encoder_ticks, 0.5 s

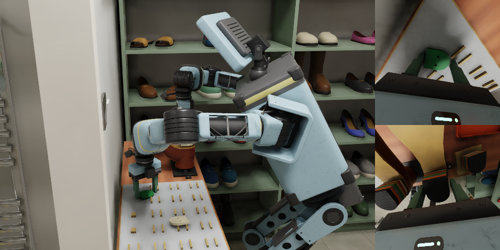R joints 122 37 -80 117 -84 99 -116, 437 -134 167, 1 0 -100, 28 -96 0, 60. L joints 134 38 -124 101 -82 63 14, 516 217 21, -1 -1 -100, -69 -72 1, 65. Torso joints 363. Base. Camera 170 1432 723, 15 -93 -33, -99 -16 0
3433,2465,1134,3375,1088,3174,727,60,3577,2479,636,3196,1111,2767,2205,65,363,0,0,2048

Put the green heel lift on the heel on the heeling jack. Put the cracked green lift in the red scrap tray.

3437,2465,1138,3374,1093,3178,728,43,3584,2482,639,3200,1116,2774,2205,48,363,0,0,2048
